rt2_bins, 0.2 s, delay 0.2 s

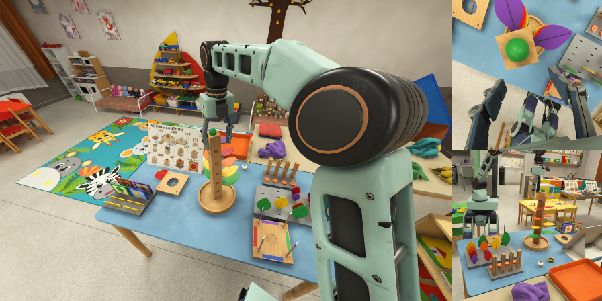R 369 446 450, 0 2 -100, 85 -53 -1, 78. Base. Camera -8 179 794, 65 40 -64, 52 -85 0

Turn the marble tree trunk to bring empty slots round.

0 137 142 123 128 128 128 111 128 128 128
